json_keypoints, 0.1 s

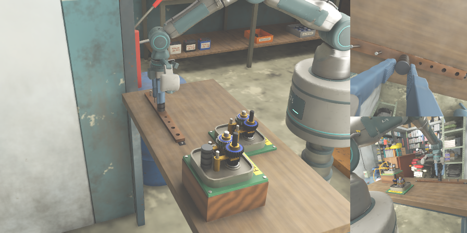R 733 6 875, 0 1 -100, -23 97 1, 31. Base. Camera 846 1301 1567, -11 -85 -51, -99 13 0
{"arm": {"points": [732.7, 4.8, 995.2, 738.9, -19.3, 875.0, 727.3, 30.5, 875.3]}, "base": [0.0, 0.0, 0.000]}

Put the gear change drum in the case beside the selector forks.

{"arm": {"points": [733.0, 5.0, 1004.4, 738.5, -15.1, 884.3, 728.7, 26.6, 884.5]}, "base": [0.2, 0.1, 0.000]}
